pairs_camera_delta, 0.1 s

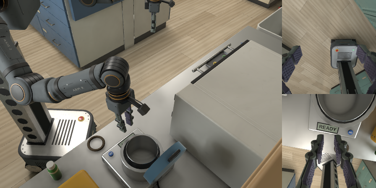R -50 99 810, 8 69 72, -61 61 -51, 22. L 64 -361 1285, -1 66 75, -4 75 -66, 106. Camera 844, 1 -66 -75

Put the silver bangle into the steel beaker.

R: position x=-57 y=+1 z=+40 rotation rx=+2.3 ry=+0.2 rz=-0.2 | L: position x=+0 y=+0 z=+0 rotation rx=+0.0 ry=+0.1 rz=-0.1
